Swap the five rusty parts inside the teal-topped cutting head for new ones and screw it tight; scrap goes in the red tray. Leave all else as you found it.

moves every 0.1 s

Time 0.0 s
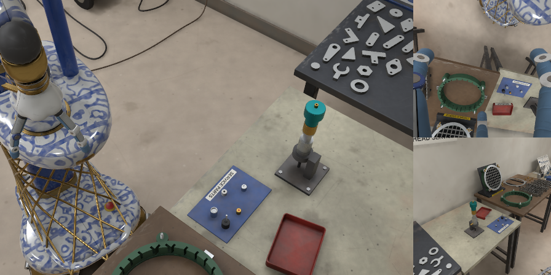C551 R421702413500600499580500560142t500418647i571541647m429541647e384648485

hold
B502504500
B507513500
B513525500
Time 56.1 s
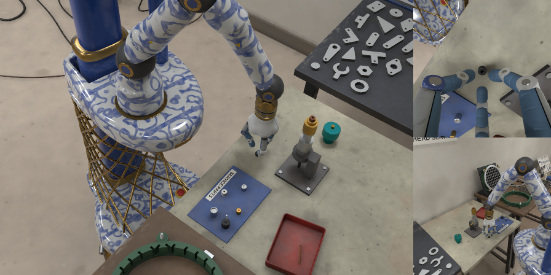C551 R546788476500600500589500454024t500480646i517510647m483510647e496661487

R502449498500519500500
R504446498500520501500
R506445497500520501500
R509446496500520501500
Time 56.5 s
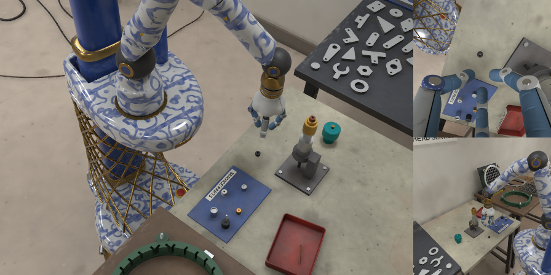C551 R547764475500600500571500430025t500479646i518510647m482510647e484654493

R512446494500520500500
R516448492500520500500
R522453489500520501500
R528458487500519501500
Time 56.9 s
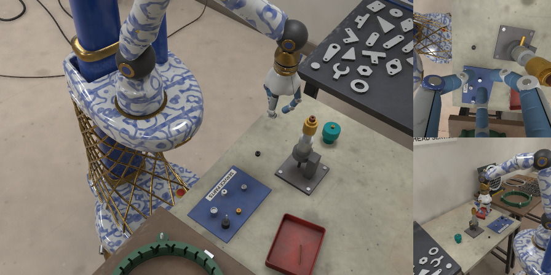C551 R554742472500600500547500412025t500479646i518510647m482510647e481652495

R534468484500519500500
R537478482500520500500
R535489483500520500500
R529498486500519500500
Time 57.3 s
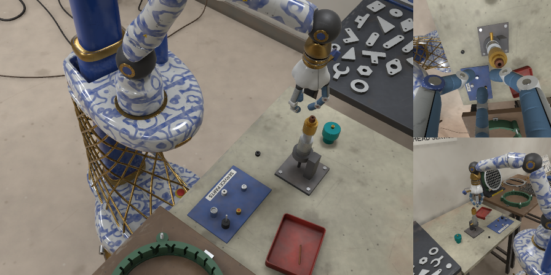C551 R568731465500600500519500402025t500479646i518510647m482510647e492658491

R520510490500518500500
R511519494500516500500
R504520498499510500500
R501516500499503499500
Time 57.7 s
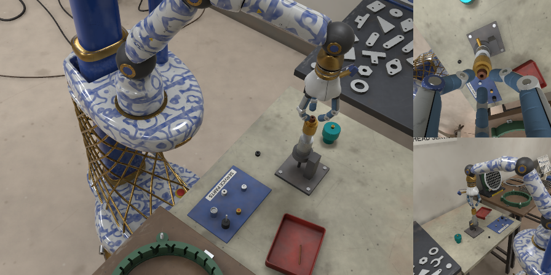C551 R574737462499600500497500400025t500479646i518510647m482510647e499662489

R500510500
hold
hold
hold
R500499501t500504500i495497500m505497500
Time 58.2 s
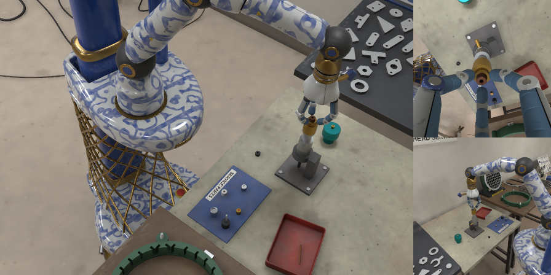C551 R574740462500600500497500400025t500479646i518510647m482510647e499662489

hold
R500500501t500504500
Rt500504501i495497500m505497500
Rt500504501i495497500m505497500
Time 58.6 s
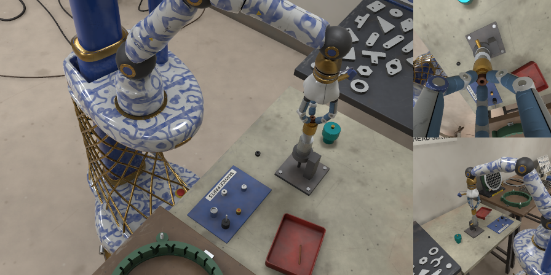C551 R574740463500600500497500400015t500484647i513508647m487508647e499662489

Rt500505500i499499500m503498500
Rt500503499i496498498m504498498
Rt500506496i490495494m509495494
Rt500509494i486492491m514492491
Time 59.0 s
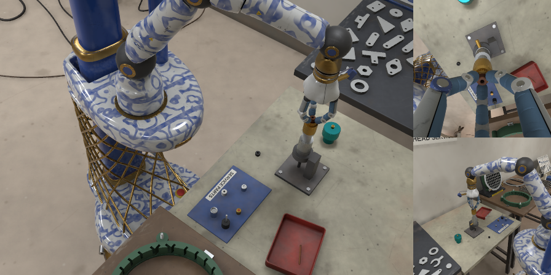C551 R574740463500600500497500400013t500486647i513507648m488507648e499662489

R500498500t500507496i488493493m512494493
R500491500
R500483499500501500500i487493493m513494493
R499481494500503500500i489494494m511494494
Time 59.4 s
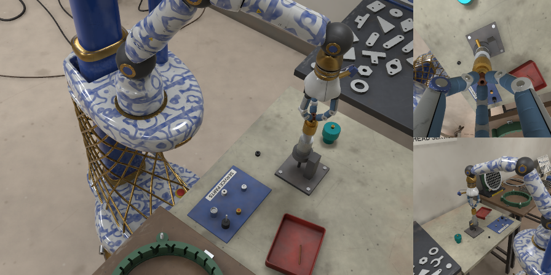C551 R574736463500600500497500400011t500487646i512507647m488507647e499662490

R498484487500505500500
R495495477500506500500
R493507467500507500500
R493517460500507500500
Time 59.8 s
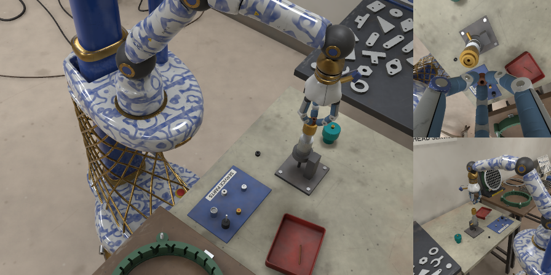C551 R573734453500600500488500401011t500487646i512507647m488506647e499663486

R492524456500506500500
R491529455500506500500
R491531456499507499500
R492532457499507499500
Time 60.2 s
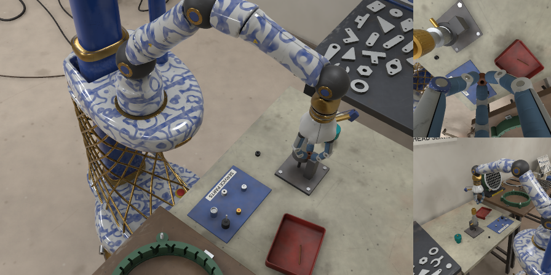C551 R569746434500600500478500402011t500487646i512507647m488506647e502668477

R492533458499506500500t500508497i487493493m513494493
R492534458499506500500t500509496i486492492m515493492
R492534458499506499500i485492491
R491534459500506499500m515493491
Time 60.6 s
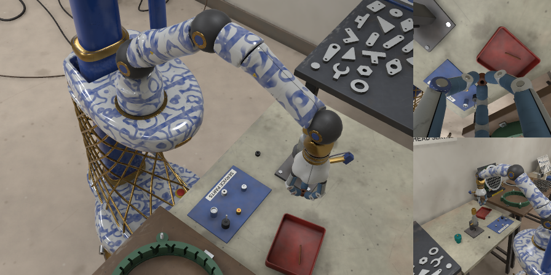C551 R566761415500600499469500405010t500487646i511507647m489506647e506678467

R492535460500506499500
R493534461499506499500t500510495
R493533463499507499500
R494530469499507499500
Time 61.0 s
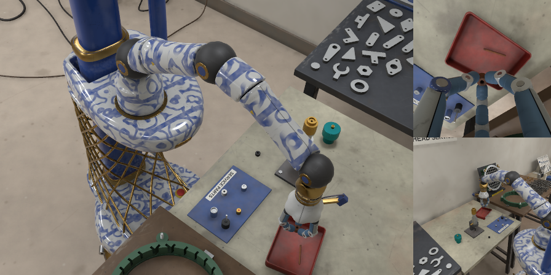C551 R562776398501600500460500408010t500487646i511507646m489506646e509691455

R495526475499506500500
R496520483499506500500
R498516490499506499500t500508496i487494493m513495493
R499508496t500506497i489495495m511496495
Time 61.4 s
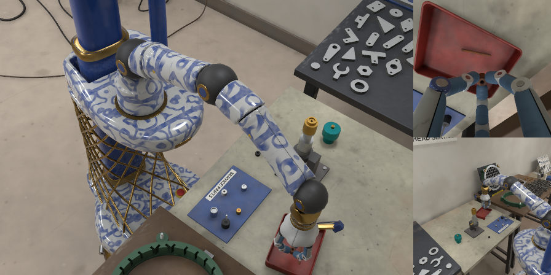C551 R561786390501600499452500412010t500487646i511507646m489507646e509700450

R500502499500501500500
hold
Ri489494494
R500500501
